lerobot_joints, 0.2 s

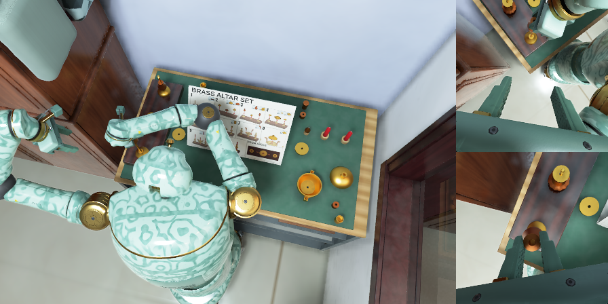R joints 121 -15 -78 90 -139 121 45, 419 170 235, 32 11 -94, 31 -95 0, 23. L joints 145 73 -66 114 -112 158 -71, 342 312 410, 13 -29 -95, -92 -39 -1, 58. Torso joints 164. Base. Camera -115 -197 1444, 35 0 -94, -6 -100 -2
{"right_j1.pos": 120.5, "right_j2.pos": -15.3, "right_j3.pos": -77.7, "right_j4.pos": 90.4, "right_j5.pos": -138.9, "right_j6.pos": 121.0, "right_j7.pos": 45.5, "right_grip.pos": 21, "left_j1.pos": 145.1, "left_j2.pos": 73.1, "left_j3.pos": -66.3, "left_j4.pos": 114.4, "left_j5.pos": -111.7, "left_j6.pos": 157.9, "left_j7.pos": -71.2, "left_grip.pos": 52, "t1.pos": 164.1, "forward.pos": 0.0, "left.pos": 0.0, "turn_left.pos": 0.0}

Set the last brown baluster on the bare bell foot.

{"right_j1.pos": 119.6, "right_j2.pos": -15.3, "right_j3.pos": -79.3, "right_j4.pos": 91.2, "right_j5.pos": -138.7, "right_j6.pos": 119.2, "right_j7.pos": 47.2, "right_grip.pos": 1, "left_j1.pos": 145.0, "left_j2.pos": 73.1, "left_j3.pos": -66.3, "left_j4.pos": 114.4, "left_j5.pos": -111.6, "left_j6.pos": 157.8, "left_j7.pos": -71.2, "left_grip.pos": 52, "t1.pos": 164.2, "forward.pos": 0.0, "left.pos": 0.0, "turn_left.pos": 0.0}
